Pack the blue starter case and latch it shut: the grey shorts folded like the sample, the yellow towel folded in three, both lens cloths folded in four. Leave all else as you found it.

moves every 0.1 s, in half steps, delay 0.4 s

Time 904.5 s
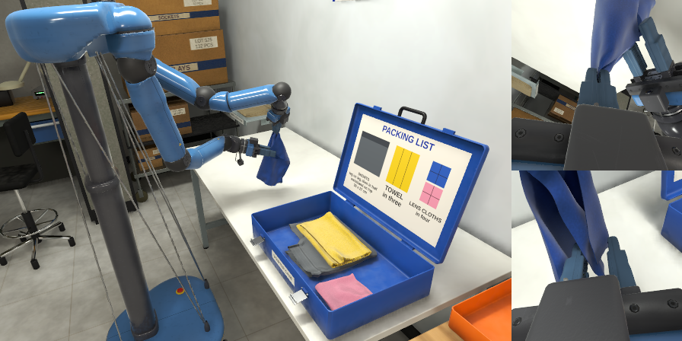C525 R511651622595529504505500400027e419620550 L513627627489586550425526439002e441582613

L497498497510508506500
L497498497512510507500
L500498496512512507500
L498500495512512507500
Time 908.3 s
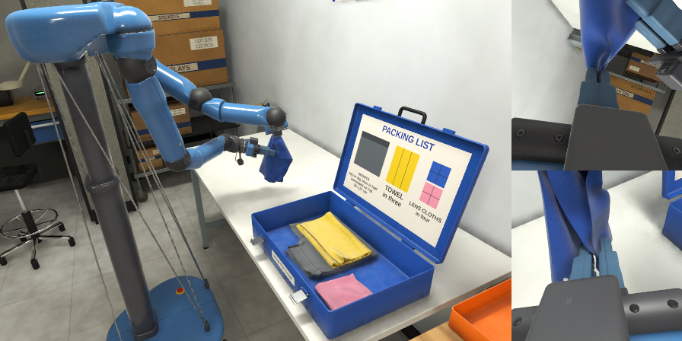C525 R511651623595530504505500400003e419620550 L512626622500552585402519489002e439580600

hold
hold
hold
hold
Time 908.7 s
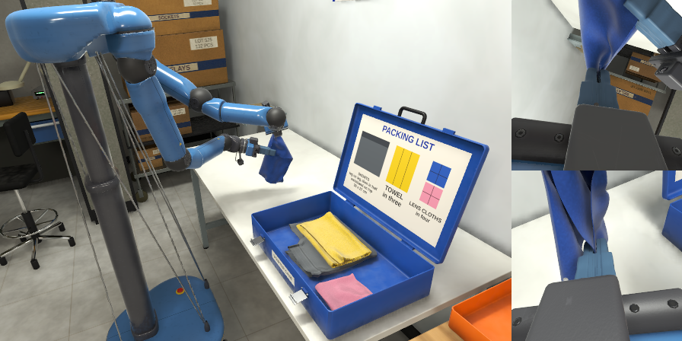C525 R511651623595529504505500400002e419620551 L512626622500552585402519489002e439580600

hold
hold
hold
hold
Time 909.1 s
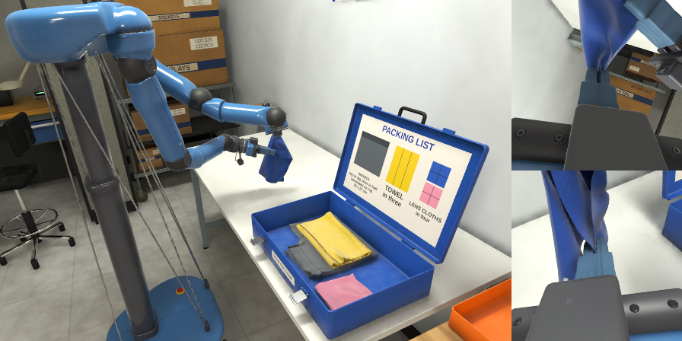C525 R511651623595529504505500400002e419620551 L512626622500552585402519488002e439580600

hold
hold
hold
hold
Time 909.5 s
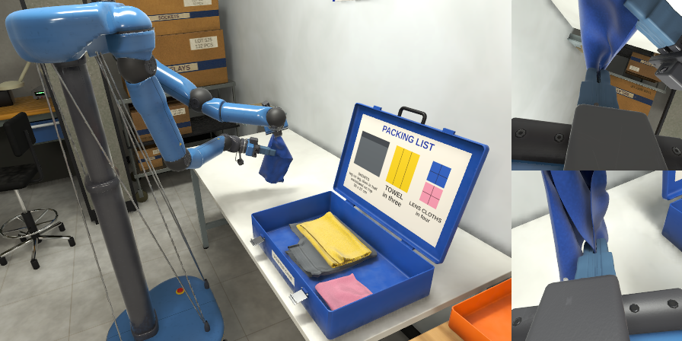C525 R511651623595529504505500400002e419620551 L512626622500552585402519488002e439580600

hold
hold
hold
hold
R498498499500498500500 L500500500496500499500
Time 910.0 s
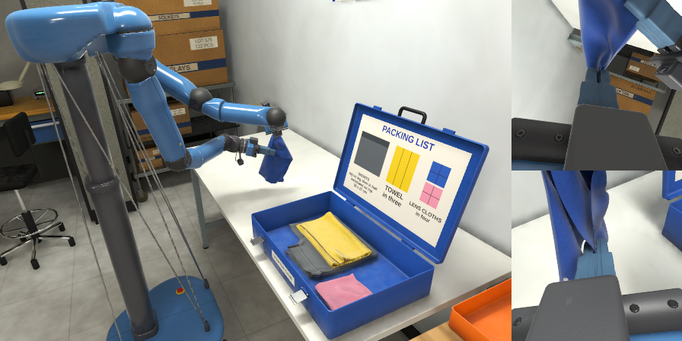C525 R511651623595529504505500400002e419620551 L512626622500552585402519489002e439580600

R499496497497496501500 L497498501494500498500
R499496493493492501500 L497496501491502494500
R496492490488490502500 L497494501488504491500
R493490486487488501500 L495494502485504490500
R493488486484486502500 L495494502481504488500
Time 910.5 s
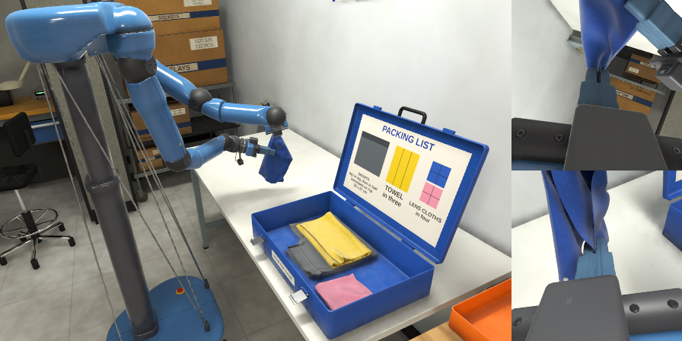C525 R511651623595530505506499400002e419620550 L512626622500554584403519488002e438581601

R493490484482486501500 L495492502482504486500
R494488483484486502500 L493492501482504486500
R494488483484486502500 L493494501481504488500
R493490484482486501500 L493492501481504488500
